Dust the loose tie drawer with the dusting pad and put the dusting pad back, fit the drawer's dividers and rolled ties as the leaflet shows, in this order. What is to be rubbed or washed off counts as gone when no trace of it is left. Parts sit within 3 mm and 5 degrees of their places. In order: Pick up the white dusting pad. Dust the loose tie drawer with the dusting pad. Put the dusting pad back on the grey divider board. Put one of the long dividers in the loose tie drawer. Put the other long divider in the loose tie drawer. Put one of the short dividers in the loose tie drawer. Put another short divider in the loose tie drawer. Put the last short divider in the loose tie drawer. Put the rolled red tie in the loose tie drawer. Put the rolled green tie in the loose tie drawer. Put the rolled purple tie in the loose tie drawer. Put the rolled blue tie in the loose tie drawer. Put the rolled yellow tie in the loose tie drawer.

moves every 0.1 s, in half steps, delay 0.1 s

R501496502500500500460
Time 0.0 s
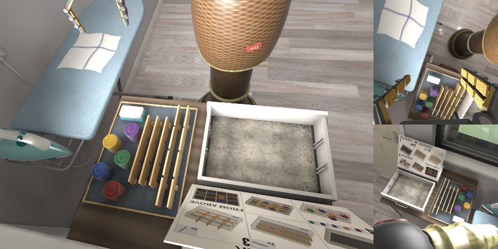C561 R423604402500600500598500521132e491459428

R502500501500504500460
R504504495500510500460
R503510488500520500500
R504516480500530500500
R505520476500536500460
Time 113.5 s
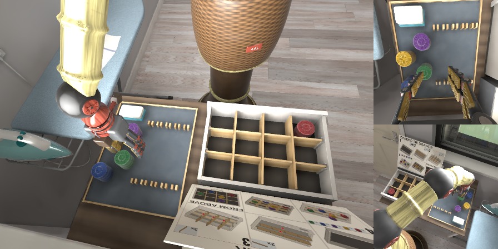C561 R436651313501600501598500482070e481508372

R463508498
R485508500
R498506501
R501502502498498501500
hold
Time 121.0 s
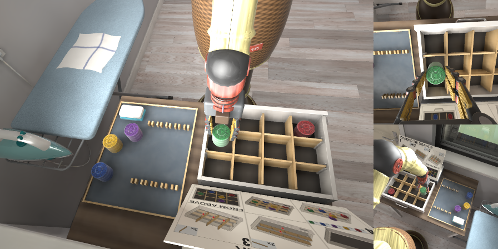C561 R511644321500600500598500482054e524484374

hold
hold
hold
hold
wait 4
R500512506
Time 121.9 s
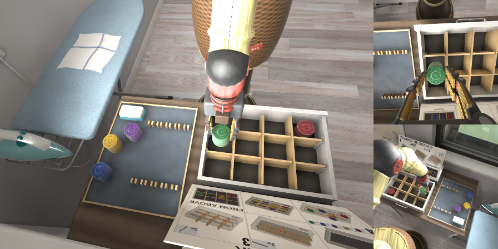C561 R511644321500600500598500482054e524484374

R500528508
R502548509
R501552502
R501550504
R501540502
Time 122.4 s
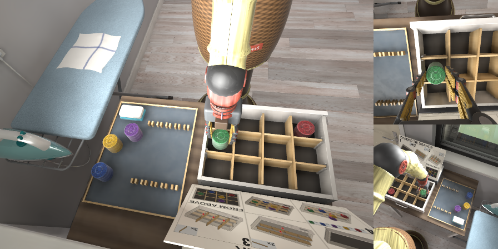C561 R511654322500600501598500482054e523491369

R501530504
R501524504
R501520502
R501518502
R501512502
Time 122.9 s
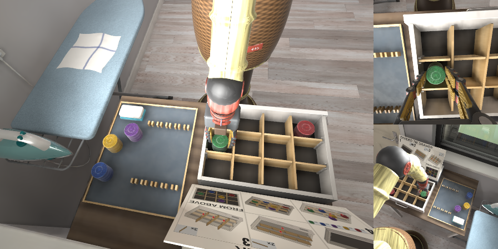C561 R511663322500600500598500482054e522497366

hold
hold
R501498502500500500510
R502498501500500500503
hold
hold
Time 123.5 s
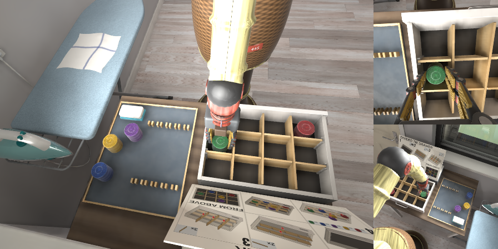C561 R511664322500600500598500482054e521499365

hold
R501496502
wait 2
R501480502
R499462502
R493442504
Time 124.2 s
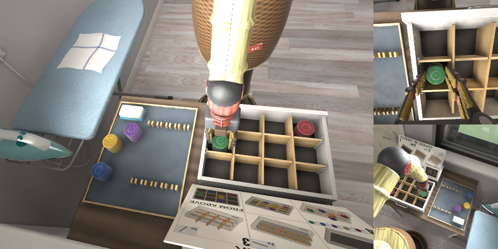C561 R511663322500600500598500482057e522498365

R481436509500500500513
R446448513
R413468520
R393488525
R387494523
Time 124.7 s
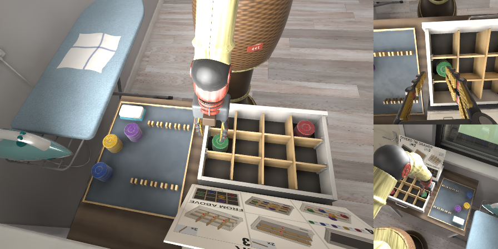C561 R501651325500600500598500482058e516489372

R389498524
R391498525
R393496525
R390496526
R390496526
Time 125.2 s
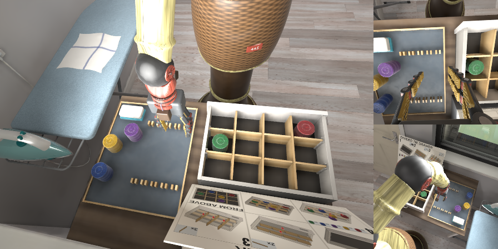C561 R472651330501600500598499482071e500491377

R389496524
R391498525
R393498523
R404498522
R419500520
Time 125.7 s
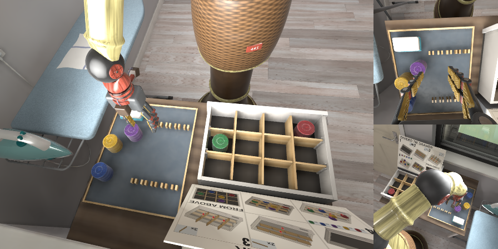C561 R443651336501600500598499482071e484496382

R446504515
R468508509
R486508504
R497508503
hold
